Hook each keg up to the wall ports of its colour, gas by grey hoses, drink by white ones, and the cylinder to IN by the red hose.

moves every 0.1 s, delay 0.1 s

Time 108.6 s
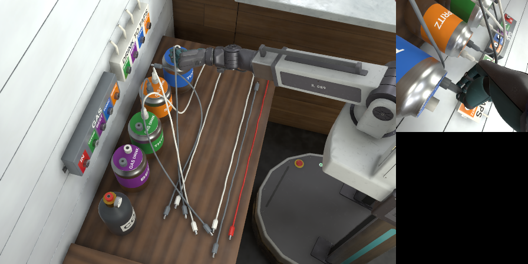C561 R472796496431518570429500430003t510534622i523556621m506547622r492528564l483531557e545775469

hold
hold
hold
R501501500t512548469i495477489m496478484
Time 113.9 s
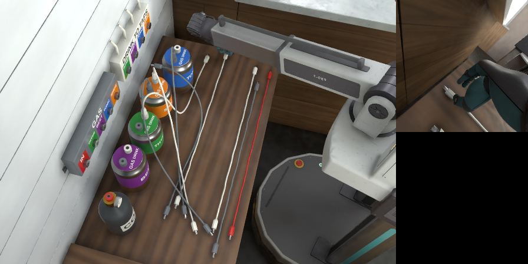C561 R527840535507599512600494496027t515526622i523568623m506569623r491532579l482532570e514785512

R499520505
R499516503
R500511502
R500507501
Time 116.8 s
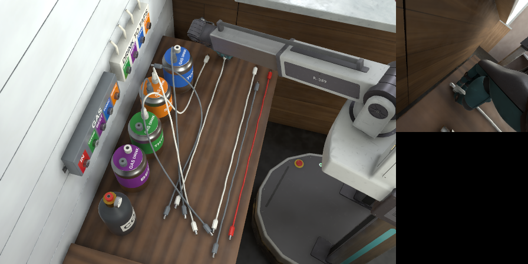C561 R527848537506599512600494497012t515532622i523559622m505556623r492529569l483530559e514792513

Rr500500496l500501498
R499498500r500500496
R500492500500500501500
R500481498501500503500t502523491r500500497
R500466493502500506500t502521492i499491497m501489495r500500497
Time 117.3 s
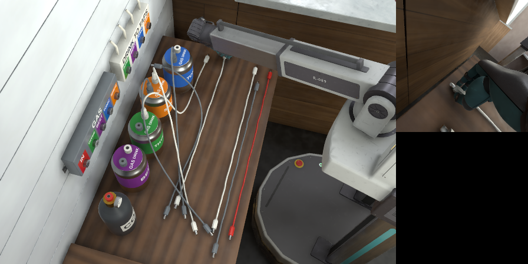C561 R527846537505599512600495497012t515531622i523559622m505556623r492529565l483531557e515788512

R498458482501501510500t501516494i500493498m501492496l501500500
R495460464498502516500
R491466452494503522500t502519493i499492498m499490495
R490470451491506525500t502521492m499488494
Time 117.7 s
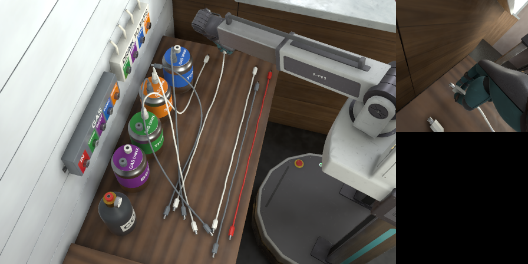C561 R524829526487598512599514495012t515531622i524559622m507557623r492529564l483531556e524768500

R488472457489508526500t503523491i498490497m499487494
R486474463488509526500
R485475469488510526500
R484476474487511525500i498491497
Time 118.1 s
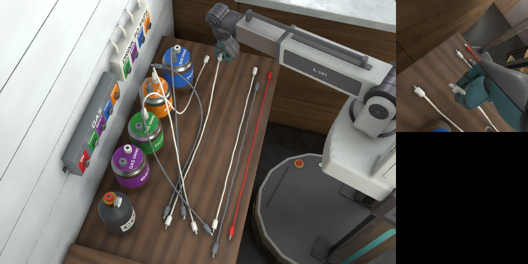C561 R519819509457590504588543482012t515531622i524559622m508557623r492529564l483531556e534757493

R482477478486511524500
R479477484485512524500
R478478489484513523500
R477479494484513522500
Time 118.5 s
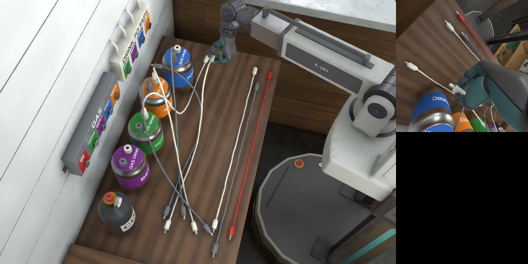C561 R508806498425567499560566455012t515532622i523559622m508557623r492529564l483531556e547750492

R476481498483514521500
R475482501482514520500
R476484505481514520500t504523491m497486493
R476485508481515519500
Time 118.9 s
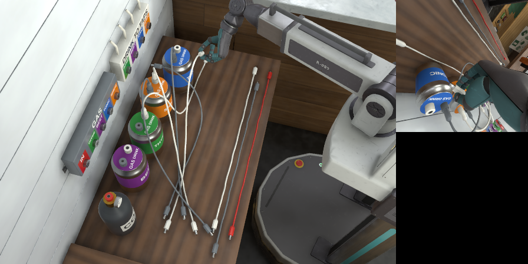C561 R498797497409542503528566430012t514532622i523559622m508557623r492529564l483531556e552752496

R477486510480515518500
R477488511479514517500
R477489512479514516500
R478490514478515515500
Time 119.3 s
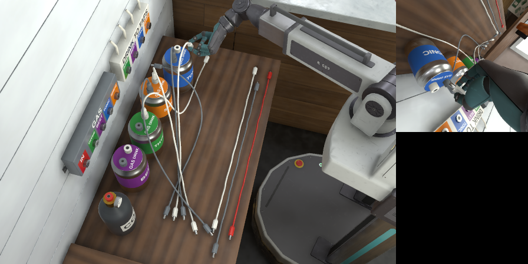C561 R488790501403521514497546411011t515532622i523559622m503557623r492529564l483531556e552760500

R481491514479513514500
R485494512483510511500
R490496509489507508500
R495499504495504504500
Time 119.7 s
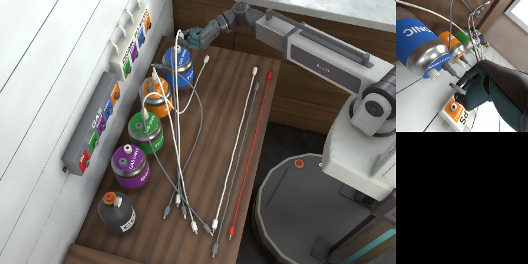C561 R481786507404510527476518405011t515532622i523559622m503556623r492529564l483531556e551766502

hold
hold
R500500501
hold
hold
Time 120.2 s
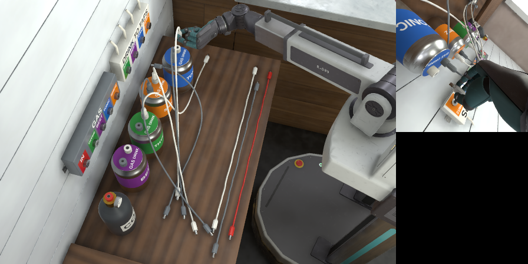C561 R480786507405508529473516405011t515532622i523559622m503556623r492529564l483531556e551767501

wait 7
Rt502522491i498489497
hold
hold
hold
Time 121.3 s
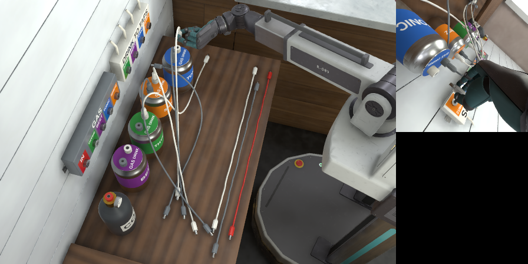C561 R480786507405508529473516405011t514531622i523559622m503556623r492529564l483531556e551767501

hold
R496507501497500499500
R493514502495500497500
R493518502495500497500
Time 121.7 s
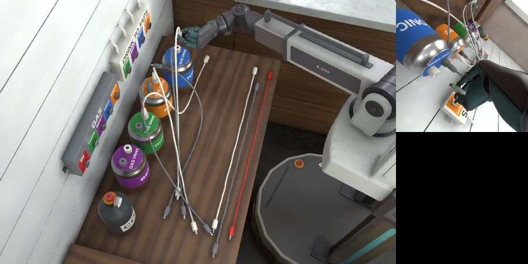C561 R479788507405510528473513405011t514531622i522558622m503556623r492529564l483531556e550769502

R495519502496500497500t502520493i499492498m502488494
R497515501t502516494i500494498m502490495l500500501
R498509501t502517494
Rm500491496
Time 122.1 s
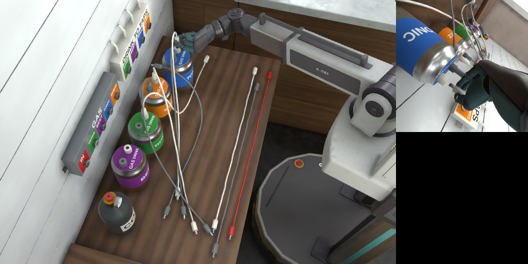C561 R477794508405514528474510404012t514531622i523558622m506557623r492529564l483531556e548774503

R500501500
hold
hold
hold
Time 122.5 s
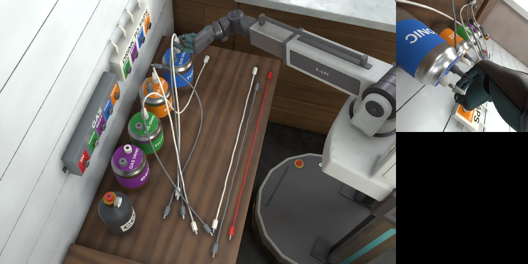C561 R477795508405514528474510404012t514531622i524558622m507557623r492529564l483531556e548774503

hold
hold
hold
R500500501497500500500
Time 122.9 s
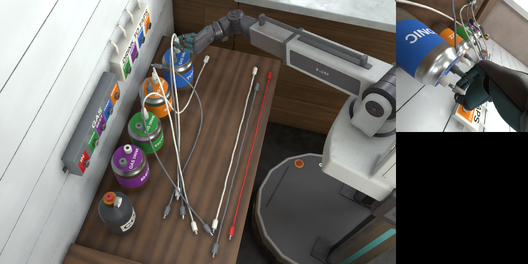C561 R477795508405514528474510404012t514531622i524558622m507557623r492529564l483531556e548774503

R500501502496500499500
R500502502497500499500t503517494i499495499m499490495
R500504501
R500505500
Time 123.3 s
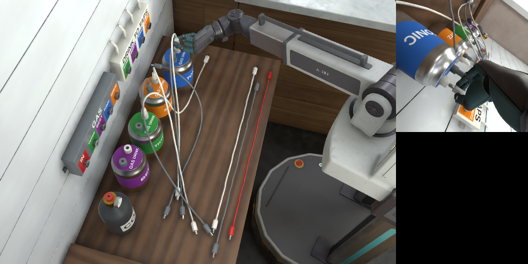C561 R477796508405516527474507404012t514531622i524558622m507557623r492529564l483531556e548775504

R500505500
Rt505520493i499494498m498488494
Rt506522492i498493498m498487494
Rt507524491i498492498m498485493
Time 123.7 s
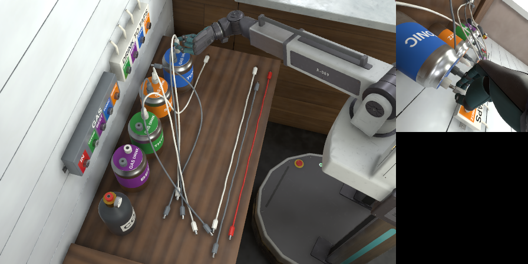C561 R478796508405516527474507404012t512531622i523558622m506558623r492529564l483531556e548775504

R499503502
Rt508523490m500485492
R500499501t508524490
R500495501499500500500
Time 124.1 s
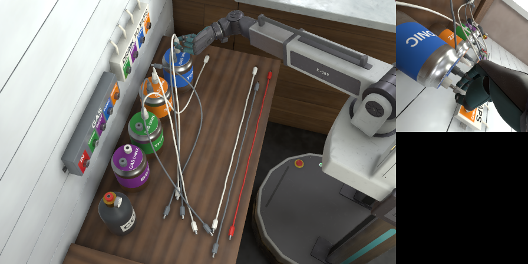C561 R477796508405516527474507404011t513531622i522558622m507557623r492529564l483531556e548775504

R499496501498500502500
R498497501498500503500t504521492i500494498m497488494
R498499501498500503500t503517494i500496499m497490496
Rt503518494
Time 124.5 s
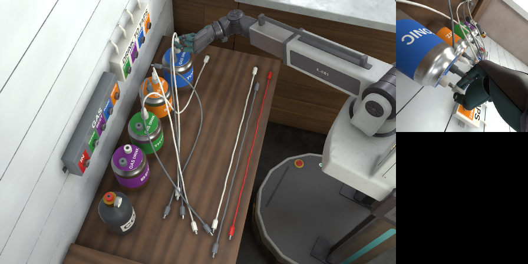C561 R477795508405514527474504404012t517531622i523558622m509556623r492529564l483531556e548775504

Rm497490495
hold
hold
hold
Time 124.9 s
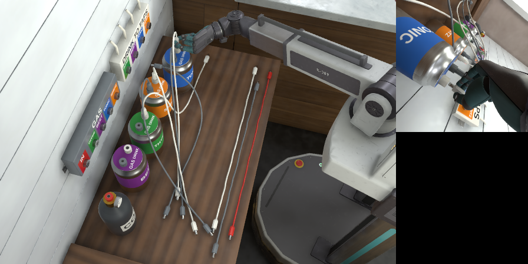C561 R477795508405513527474503404012t517531622i523559622m506556623r492529564l483531556e548776504

R500500500
R500500499
Rt501518493
hold
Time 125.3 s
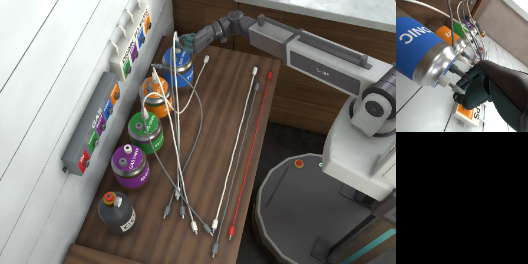C561 R477795508405513527474503404012t517531622i523559622m506556623r492529564l483531556e548776504

hold
hold
R500500501506500496500
R500501501511500494500
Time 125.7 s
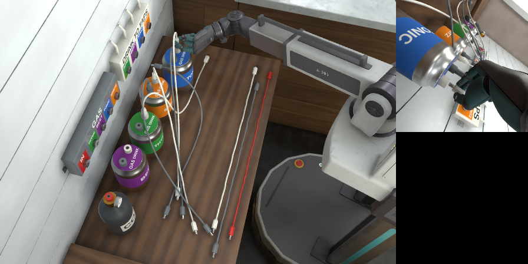C561 R477795508405513527474503404012t516531622i523559622m506556623r492529564l483531556e548776504

R500502501509500495500t501519493m500490495
R499503501t502521492i499493498m500489494
R499505501t501518493i499495498m500490495
R500505500
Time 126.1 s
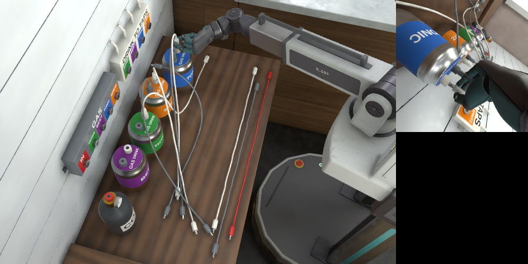C561 R477796508405516528474515405012t516531622i523559622m507557623r492529564l483531556e547773503

R500503501t501517494i499495499
Rt502519493i499494499m498489495
Rt503521491i499492498m498487494
Rt503523490i499491497m498486493
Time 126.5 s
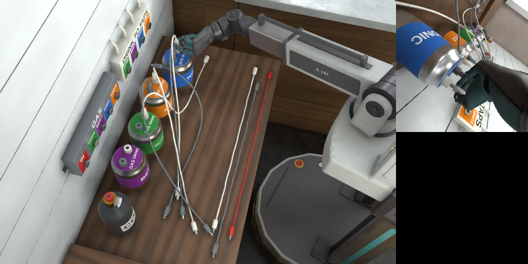C561 R477797508405516528474515405012t515531622i523559622m507557623r492529564l483531556e547773503

R500502501499500500500
R500504502498500500500
R500507502497500501500
R500509502
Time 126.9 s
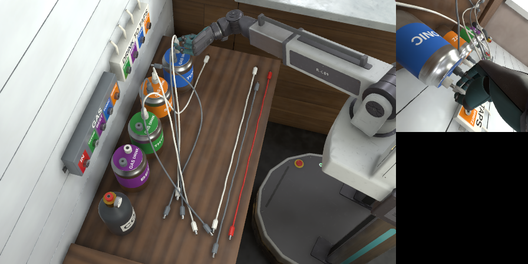C561 R477797508405516528474514404011t514532622i523559622m505557623r492529564l483531556e547775503

R500509503
R499506503
hold
hold
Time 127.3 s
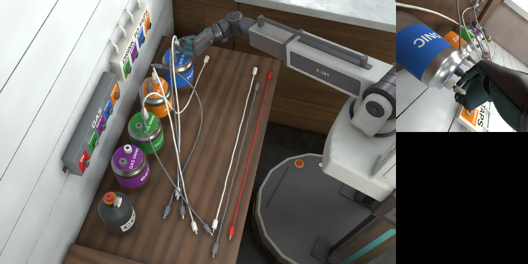C561 R477799508405516527474512404011t514532621i523559622m505557623r492529564l483531556e547776504

R499504502t503512496i499496499m500492497r500500499
R499502502t501500500i500501500m500499500r500500499l499500500
R499501502t500499500m500501500r499500500l500500499
R499500502r499500500l501500500
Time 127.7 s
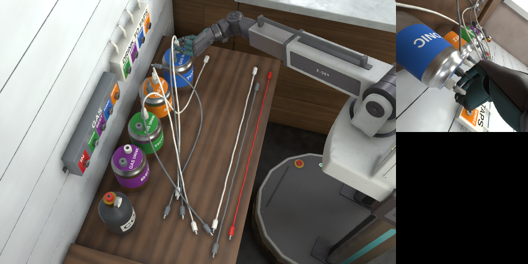C561 R477799508405516528474513404014t513531622i523561622m505558624r492529564l482531556e547776504

R499499501t500499500i500501500m500501499r500500501l501500500
R500497501498500500500r501500500
R499491501493500502500t500496500i500503500m500503500
R499486501489500503500t500497500i500502500m500503500
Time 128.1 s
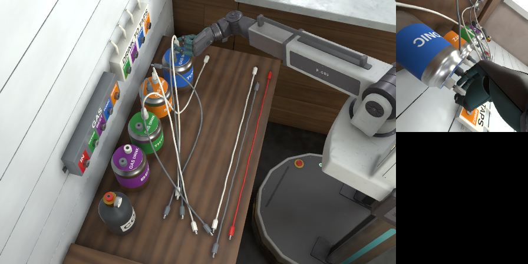C561 R477798508405516527474510404017t513530622i523562622m505560623r492529564l483531556e547775504

R499490500491500502500
R500496500t501501500i500501500m500503500r499501505l500500506
Ri500502500m501503499l500499507
Rl500500507
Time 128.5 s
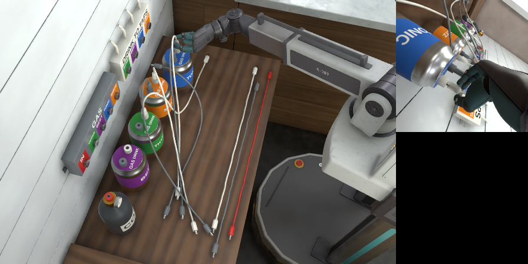C561 R477794508405517526474500403022t514528622i523564622m505564623r492529567l483531559e547775505

Rm501501500r499502508l500500506
R498500501t501501500l500502508
R498500502r500501506
Ri501500501l500502504
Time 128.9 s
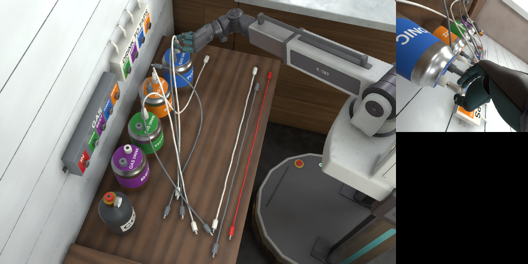C561 R476794508405517526474500403022t514529622i523566622m506566623r491531576l482531567e547775505

Rr500500501l500501502
Rl500500502
hold
Rt500501501i500496500m500498500l500500501
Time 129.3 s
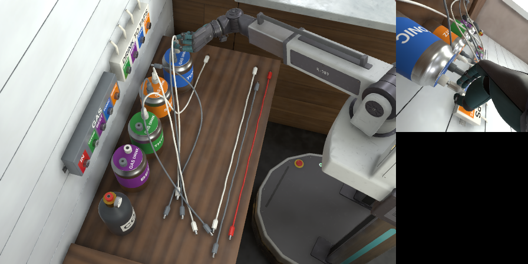C561 R476794509405516526474500403022t515529622i524566623m506566623r491531578l482532570e547775505

Rt500504500i500493499m500495500
Rt500505500m500495500
Rt500505500i500495499m500495500
Rt500502500i499500500m500495500
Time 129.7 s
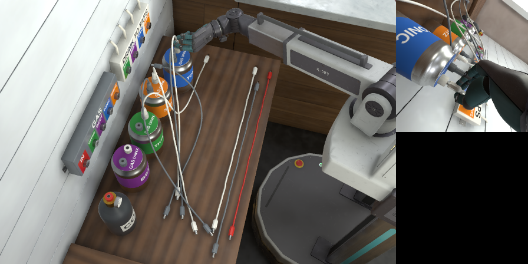C561 R476794509405516526474500403013t515532622i525561623m506560623r491531578l482532570e547775505

Rt500499500m500495500
Rm500495500
Rm500494500
Rm500494500
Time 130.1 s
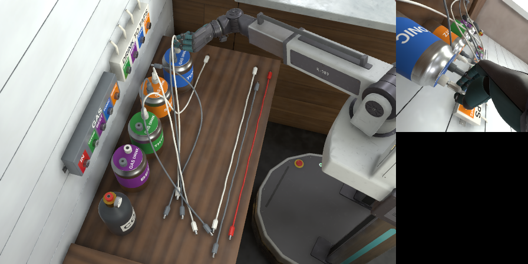C561 R476794508405516526474500403012t515531622i523561623m506555624r491531578l482532570e547775505

Rm500493499
Rt501504499i500499500m500498499
Rt502519494i499492498m499491495r500499497l501500499
Rt503527489i498487496m499487492r500499496l502499496
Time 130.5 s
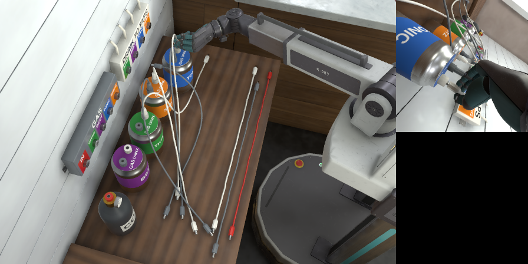C561 R476794509405516526474500403009t514532622i523559622m506552624r491531578l482532570e547775505

Rr500499496
Rt505529487i498487496m500485492r500499496l502499496
Rt505524490i499490497m503489494r500499496l502499496
Rr500499496l501499496
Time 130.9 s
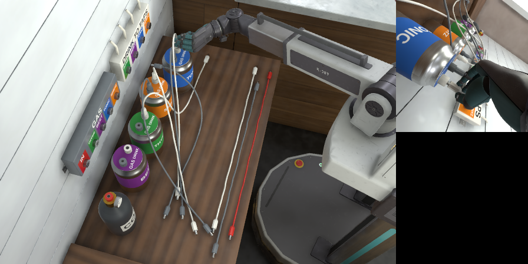C561 R476794509405516526474500403006t514533622i523558622m504551623r492530574l483530564e547775505

Rt504525490i498489497m500487494r500499496l501499496
Rr500499496
Rm499486493r500499496l501500498
R500503501t504531485i498486495m496484491r500499496
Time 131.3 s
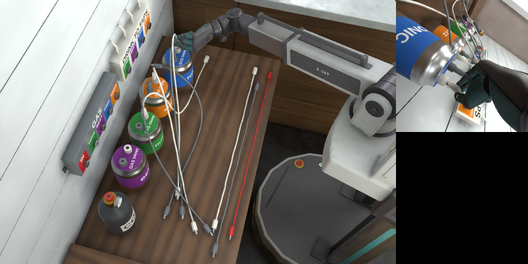C561 R476794508405516526474500403007t515533622i523557622m508551623r492528570l484529560e547774505

R500504501t505536482i497484494m496482489r500499496l500501499
R500506501t506540479i497482493m496480488r500500496l500501499
R500507501t508543474i496479491m497477485l500501499
R500509501t509546470i495477490m497475483r500500497l500501499
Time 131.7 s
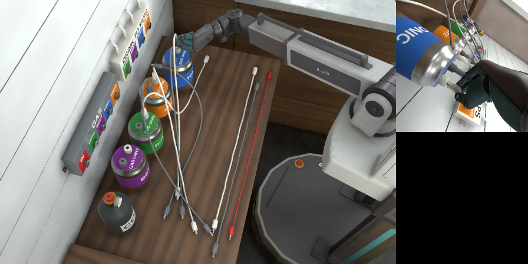C561 R477794508405516526474500403006t514533622i525557622m506550623r492528567l483530558e547775505

R500512501t510549467i493475489m496473482r500500497
R500513502
R500514502r500501498
hold
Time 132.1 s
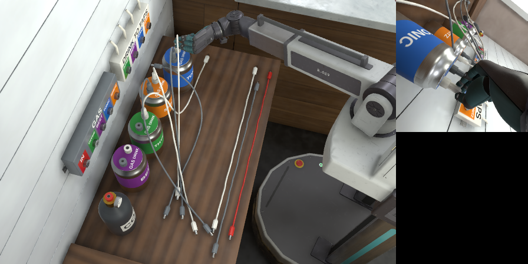C561 R477796508405515525474500403005t513533623i523556621m506549624r492528565l483531557e547777505

R499508502
R499505502
R499503503
R499502503
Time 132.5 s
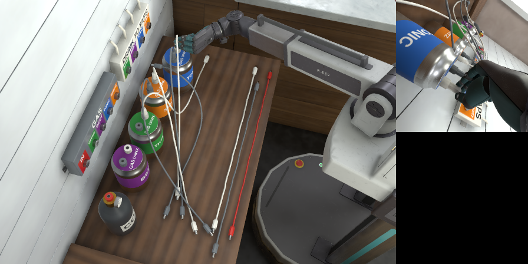C561 R477796508405516526474500403005t513533623i523556621m506550624r492529565l483531557e547777505

hold
hold
R499501502t510550466i495475488r500500498
R499500502t509544473i496480491m497479486r499500500l500500502
